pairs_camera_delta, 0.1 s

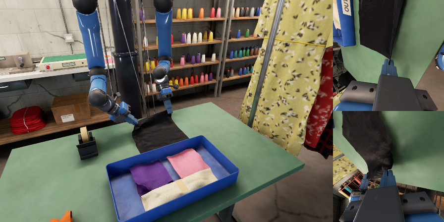R -160 55 925, 62 50 61, -77 54 34, 2. L 17 3 1009, 25 97 -5, -34 14 93, 2. Base. Camera 548, -1 -87 -49

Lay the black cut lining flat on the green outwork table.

R: position x=-4 y=+7 z=+16 rotation rx=-5.8 ry=-4.8 rz=-2.0 grip=+1 | L: position x=-5 y=+8 z=+16 rotation rx=-1.3 ry=+0.2 rz=-0.3 grip=+1 | base forward=+0 left=+0 turn_left=+0.0
